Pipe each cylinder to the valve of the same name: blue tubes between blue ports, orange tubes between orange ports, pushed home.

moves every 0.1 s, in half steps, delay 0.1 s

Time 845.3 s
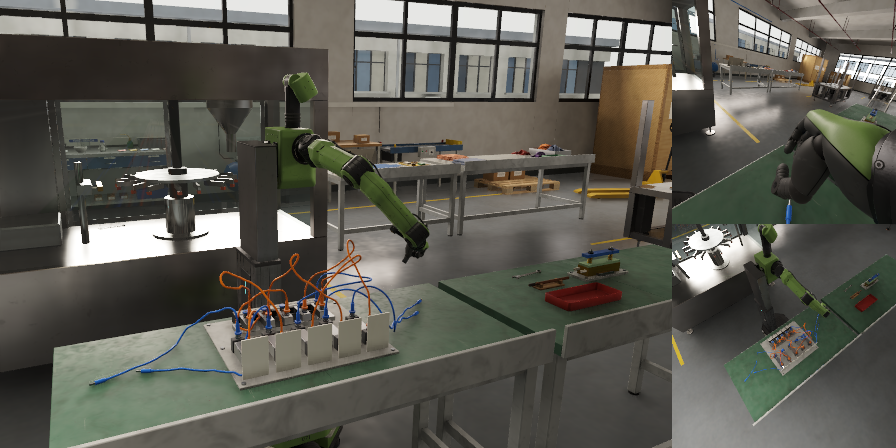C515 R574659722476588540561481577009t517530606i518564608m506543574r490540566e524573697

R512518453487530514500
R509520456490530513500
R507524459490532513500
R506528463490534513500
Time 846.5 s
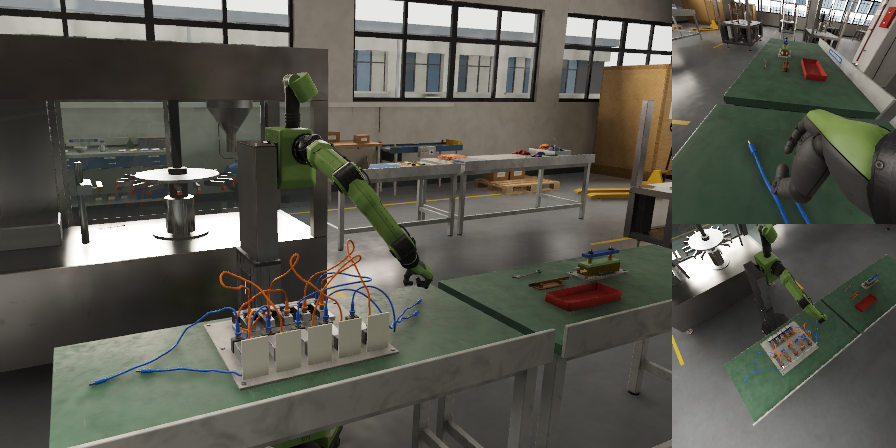C515 R577677700485591539598510516009t517530606i518564608m506543574r490540566e516579694

R497534483495536502500
R497534483495536502500
R494532484496536500500
R494530484496536500500
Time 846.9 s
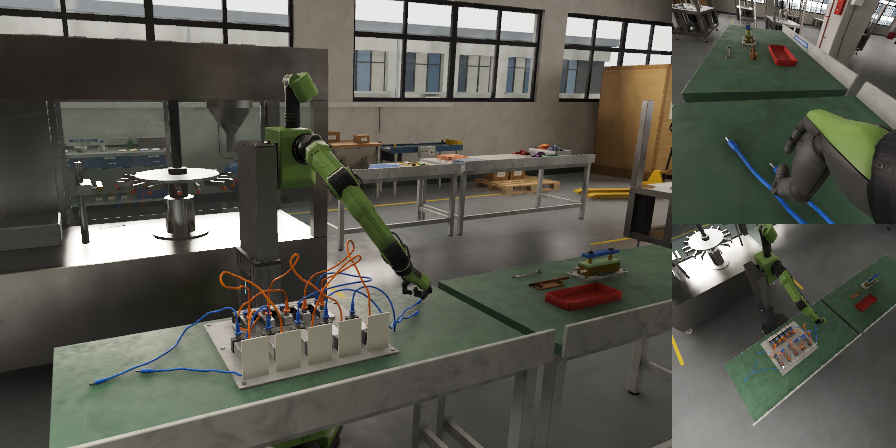C515 R576684696494592539599511488009t517530606i518564608m506543574r490540566e511583693

R493530486496536500500
R493528486496534500500
R492524488496532498500
R494520489496528498500
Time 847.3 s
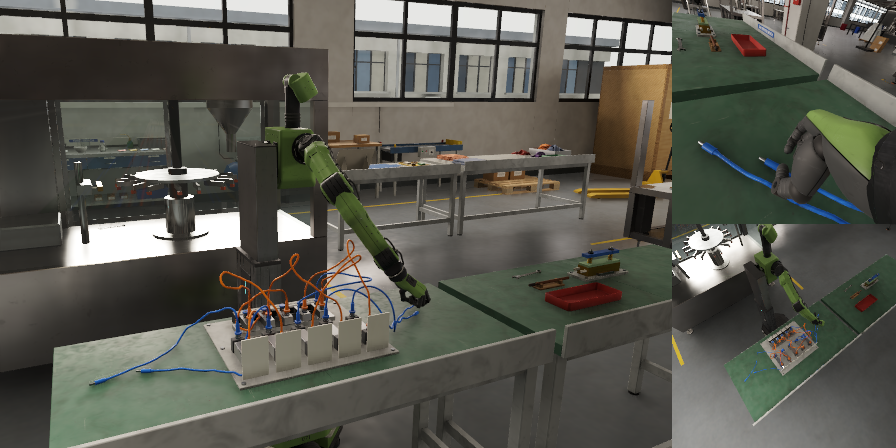C515 R575691692506593537591511459009t517530606i518564608m506543574r490540566e505588693

R494514493498520499500
R495508496498514499500
R497504497
R498500499500502500500
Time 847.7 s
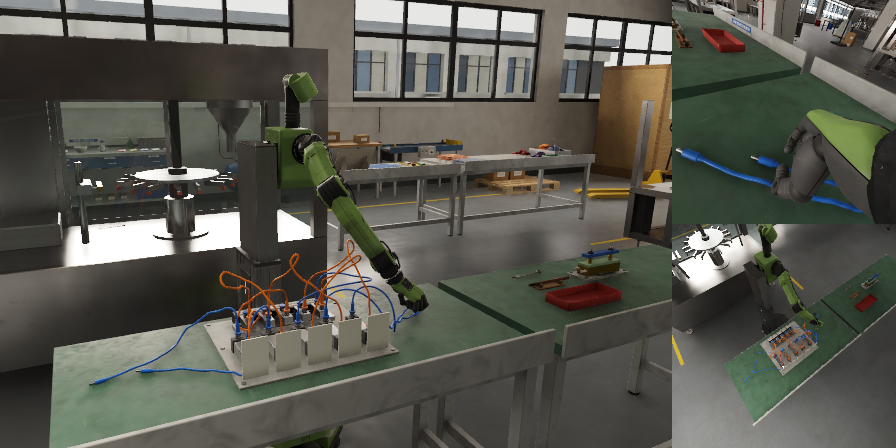C515 R574693691510593535585510449009t517530606i518564608m506543574r490540566e503590693

hold
hold
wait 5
R506510511484500497500
R514520522472498494500
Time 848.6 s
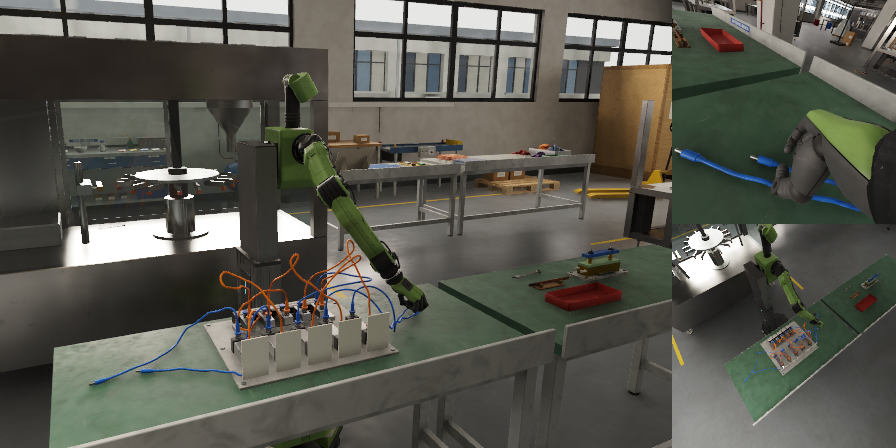C515 R575694691511595530585507449009t517530606i518564608m506543574r490540566e502591693

R514524522482496492500
R511526516495496491500
R505524509501498494500
R503518503502500496500
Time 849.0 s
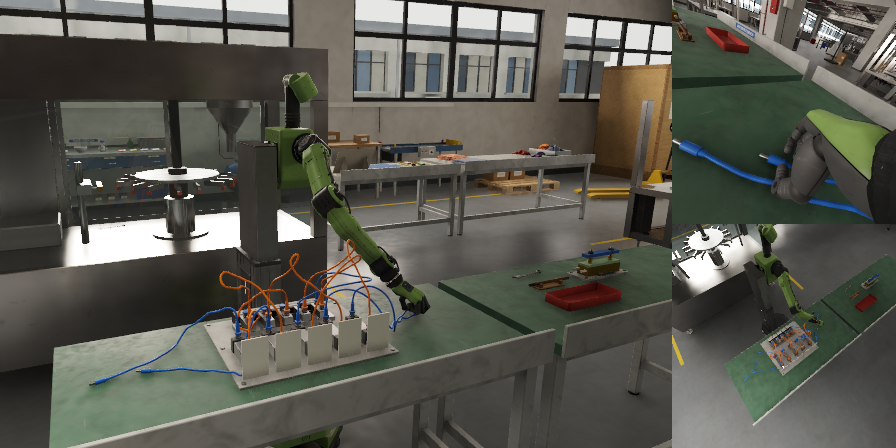C515 R577700694516596523587498450009t517530606i518564608m506543574r490540566e498601696

R500512500
R500510500501500498500
hold
hold
